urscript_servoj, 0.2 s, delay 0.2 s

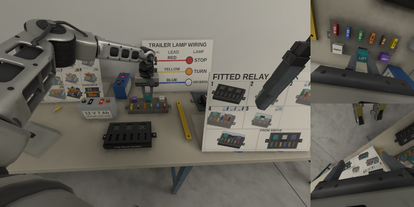R joints 137 44 -98 116 -49 97 -107, 308 -147 326, 0 0 -100, 0 100 0, 110. L joints 101 30 -122 68 -70 70 -126, 555 232 64, 0 0 -100, -38 92 0, 26. Torso joints 429. Base. Camera 118 29 448, 69 26 -68, 35 -94 0
servoj([2.3853, 0.7652, -1.7181, 2.0333, -0.8606, 1.6917, -1.8729]) # right
rq_move(0) # right
servoj([1.7707, 0.5310, -2.1348, 1.1915, -1.2209, 1.2181, -2.2033]) # left
rq_move(194) # left
set_torso([0.429])
set_base([0.000, 0.000, 0.0000])

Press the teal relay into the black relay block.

servoj([1.9156, 0.7271, -2.1602, 1.5415, -1.2881, 1.2358, -2.0608]) # left
rq_move(216) # left
set_base([0.000, 0.000, 0.0003])
